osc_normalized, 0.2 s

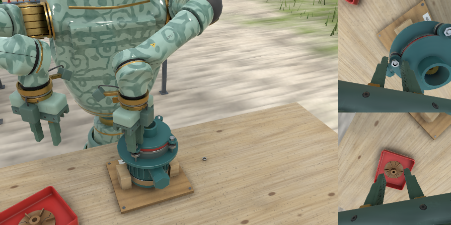R 458 -254 240, -1 0 -100, 61 79 -1, 36. L 509 -55 204, 1 0 -100, -67 75 -1, 26. Base. Camera 1072 -221 720, -74 34 -58, 39 92 4

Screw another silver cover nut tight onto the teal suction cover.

[0.000, 0.000, 0.000, 0.000, 0.000, 0.000, 0.35, 0.003, 0.000, -0.003, 0.005, -0.001, 0.022, 0.53, 0.000, 0.000, 0.000]
